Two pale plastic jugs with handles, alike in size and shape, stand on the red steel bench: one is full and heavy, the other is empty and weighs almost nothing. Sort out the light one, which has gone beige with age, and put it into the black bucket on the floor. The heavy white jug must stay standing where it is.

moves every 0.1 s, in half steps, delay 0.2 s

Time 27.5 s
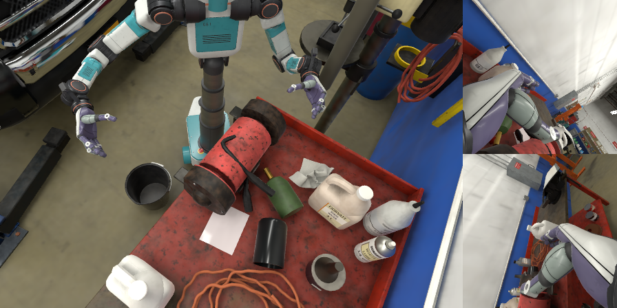C562 R415687363591483463470532410093t515490622i521603619m504605623r487605619l472601598e380712481 L572674397429483431430501572093t515510622i521397619m504395623r487394619l472399598e581736510

hold
L497488492t500496500i500503501m500504500r500504500l500502501
L492472477t500493500i500506502m500507500r500507500l500505503
L487454461502498500500t500490500i500509503m500510500r500510500l500507504
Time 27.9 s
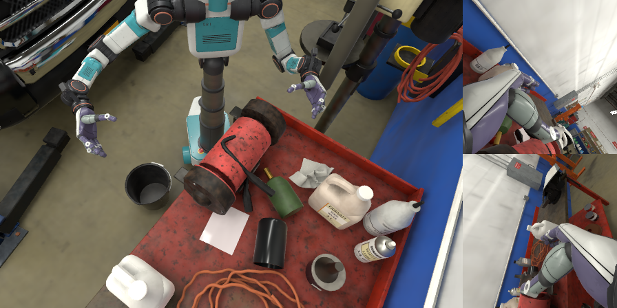C562 R415687363591483463470532410093t515490622i521603619m504605623r487605619l472601598e380712481 L571673396429483431430501572093t515509622i521397619m504396623r487395620l472399599e581736508

L482440449t500489500i500510503m500511500r500511500l500506503
L480430441506496500500t500489500i500511502m500511500r500511500l501507503
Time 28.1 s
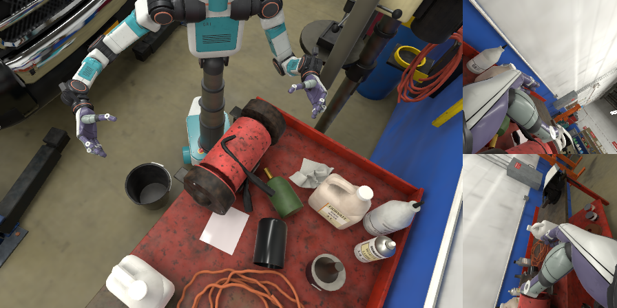C562 R415687363591483463470532410093t515490622i521603619m504605623r487605619l472601598e380712481 L570668392430484431430501571087t515503622i521402621m504401623r487401620l472403601e581736499

R500498502 L481424433510494499500t500488500i500511501m500512500r500511500l501508503
L481422429514490499500t500496500i500502500m500501500r500505500l500506502
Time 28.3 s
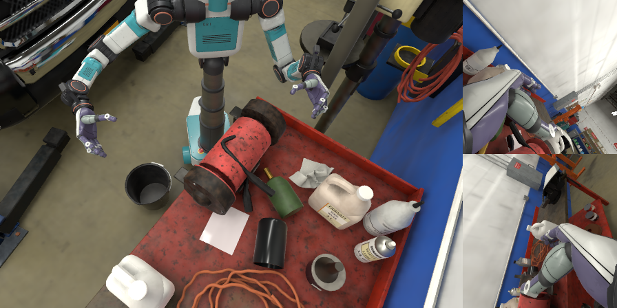C562 R415687363591483463470532410093t515490622i521603619m504605623r487605619l472601598e380712481 L568661385430485430429500570074t515497622i521408622m504408623r488408620l472406603e581734485

L481420429518484501500t501485499i500507501m500503500r500504500l500505502
L485424431524480500500t500503500i500503500m500502500r500501500l500499500
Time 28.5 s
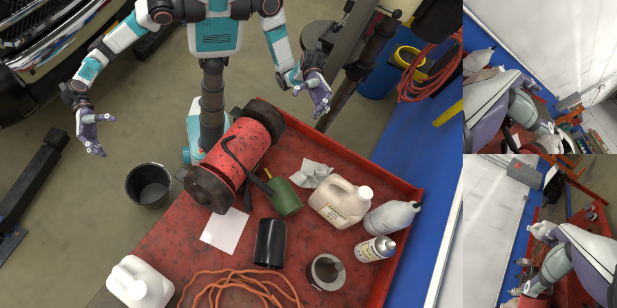C562 R415687363591483463470532410093t515490622i521603619m504605623r487605619l472601598e380712482 L566652377433489427427496568062t515491622i521414623m504414623r488414620l472412604e581729470

L489432435528478500500t500501500i500504500m500505500r500503500l500501500
L496442442530476500500t499503500l500502501
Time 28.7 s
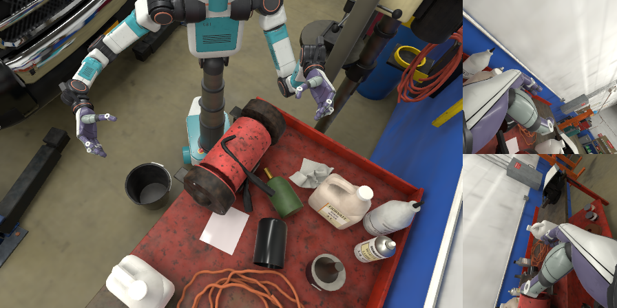C562 R414687363591483463470532410093t515490622i521603619m504605623r487605619l472601598e380712482 L564644369438496421422490562055t516485622i521416623m504414623r488415620l472413605e581720454

L500454448530476500500
L503466456530478500500t500490499i500502500m500504499
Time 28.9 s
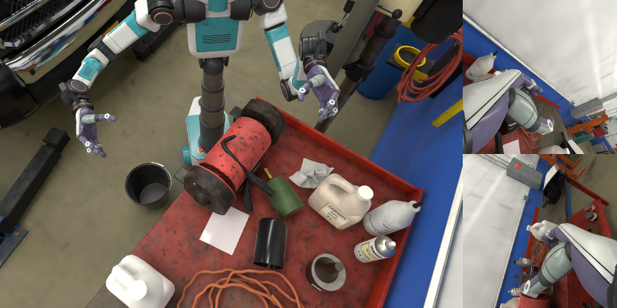C562 R415687363591483463470532410093t515490622i521603619m504605623r487605619l472601598e380712482 L564638362446505416417483553058t515490622i521417623m504416623r488416620l472413605e580709442

L507478463530478500500t500499500i500499500m500500499
L514488471528476500500i500499500m500499500
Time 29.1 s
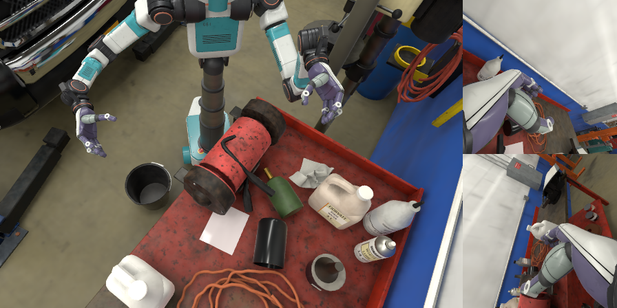C562 R415687363591483463470532410093t515490622i521603619m504605623r487605619l472601598e380712482 L565634356453515413413478543055t515487622i521418623m504417623r488417620l472415606e578699434

L516496475528476498500i500499500
L518504479530478500500
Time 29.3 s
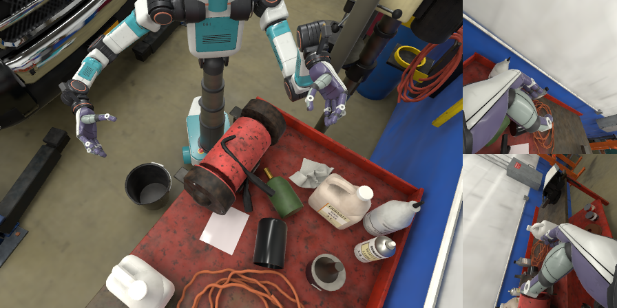C562 R415687363591483463470532410093t515490622i521603619m504605623r487605619l472601598e380712482 L566633353461525411409473532054t515486622i521417623m504418622r488417620l472415606e577692430

L523514482530478500500
L523520488528478500500
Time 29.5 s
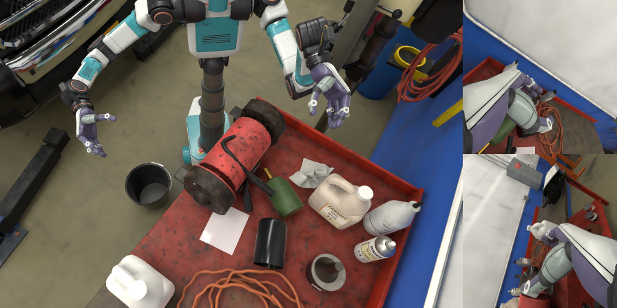C562 R415687363591483463470532410093t515490622i521603619m504605623r487605619l472601598e380712482 L569634350469535412407470521056t515488622i521417623m504416623r488417620l472415606e576685427

L521522492524480500500e510468495
L518520493522484498500e565440515
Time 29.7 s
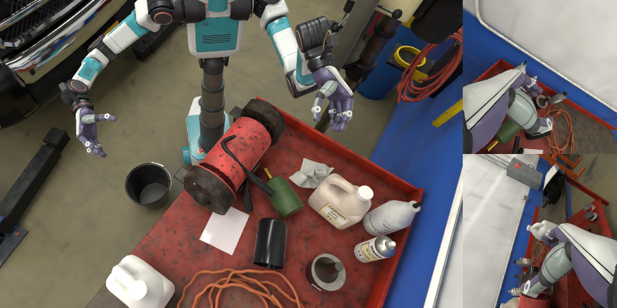C562 R415687363591483463470532410093t515490622i521603619m504605623r487605619l472601598e380712482 L572637349477545414406469509056t515488622i521417623m504416623r488417620l472415606e576681425

L524528494524482498500e605406534
L534538499526480500500e589406538
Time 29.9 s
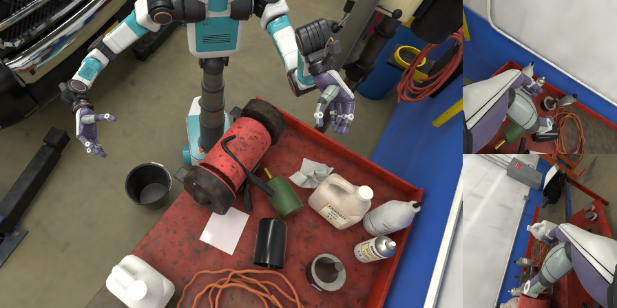C562 R414687363591483463470532410093t515490622i521603619m504605623r487605619l472601598e380712482 L573639347482552416405469501056t515488622i521417623m504416623r488417620l472415606e582675426

L536544499526480502500e556418530
L532548498528480502500e532428520
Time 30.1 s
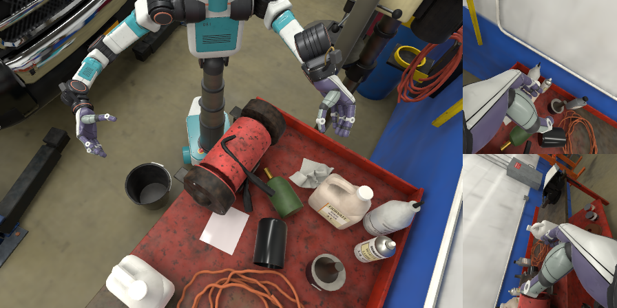C562 R415687363591483463470532410093t515490622i521603619m504605623r487605619l472601598e380712481 L578644347490560421405470489056t515488622i521417623m504416623r488417620l472415606e592665430

L534550499530478502500e515436511
Re500502500 L536552501530478502500e502448506
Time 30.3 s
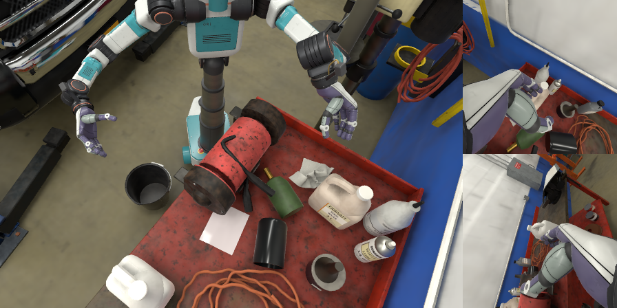C562 R414687363591483463470532410093t515490622i521603619m504605623r487605619l472601598e380712481 L581650347496568427407471479056t515488622i521417623m504416623r488417620l472415606e596657433

L534554499530478500500e488458495
L532556498530478500500e479468490
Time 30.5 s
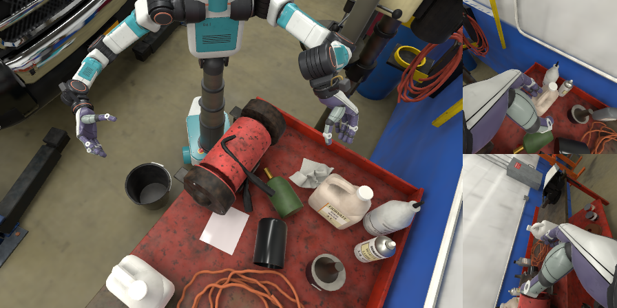C562 R415687363591483463470532410093t515490622i521603619m504605623r487605619l472601598e380713481 L586656348501576435409473467056t515488622i521417623m504416623r488417620l472415606e596651434

L530556496530478500500e471476484
L532558494530478500500e460482479
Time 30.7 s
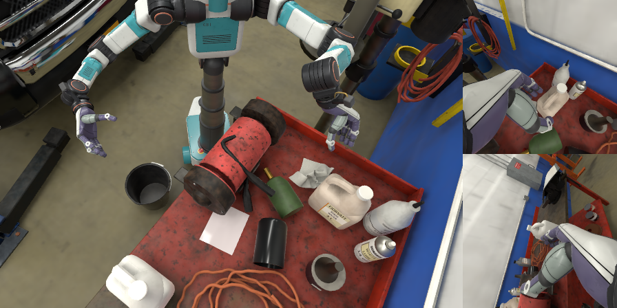C562 R415687363591483463470532410093t515490622i521603619m504605623r487605619l472601598e380713481 L589663348507583445413478456056t515488622i521417623m504416623r488417620l472415606e594647432

L533562491524480500500
L533566486518484501500
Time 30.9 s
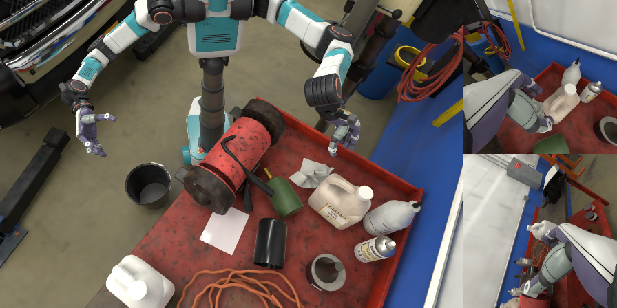C562 R415687363591483463470532410093t515490622i521603619m504605623r487605619l472601598e381712481 L593670347511589456417484447056t515488622i521417623m504416623r488417620l472415606e589645430

L527560482512492499500
L521548480
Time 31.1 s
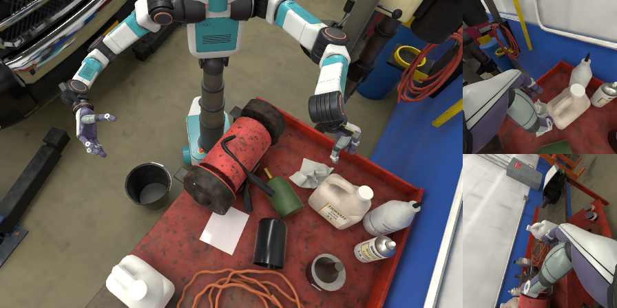C562 R414687363591483463470532410093t515490622i521603619m504605623r487605619l472601598e380713481 L597677346513592463421487440056t515488622i521417623m504416623r488417620l472415606e585647427

L511528487
L504510496500500500500
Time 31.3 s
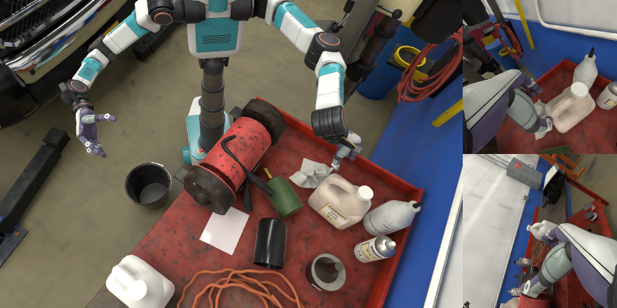C562 R415687363591483463470532410093t515490622i521603619m504605623r487605619l472601598e380713481 L600683344514593466421489439056t515488622i521417623m504416623r488417620l472415606e581650425

hold
hold
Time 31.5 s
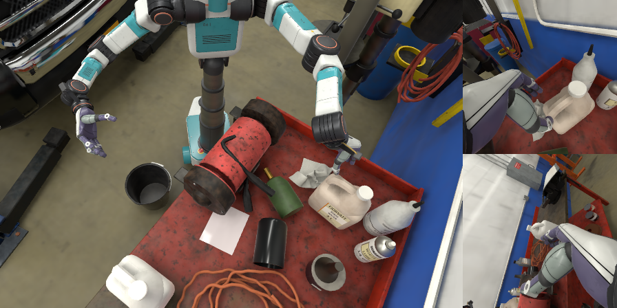C562 R415687363591483463470532410093t515490622i521603619m504605623r487605619l472601598e380713481 L600685343514593466422489439056t515488622i521417623m504416623r488417620l472415606e581650424

hold
hold
L510516493500498500500t500497500i500502500m500502500r500502500l500502501
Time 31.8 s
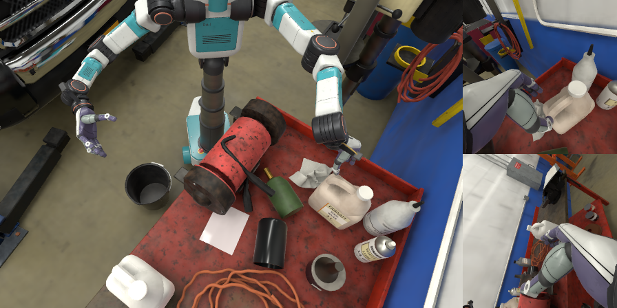C562 R415687363591483463470532410093t515490622i521603619m504605623r487605619l472601598e380713481 L600685343514593466421489439056t515488622i521417623m504416623r488417620l472415606e581650424

L517536487t500495500i500505500m500505500r500505500l500505501
L521550482500496500500
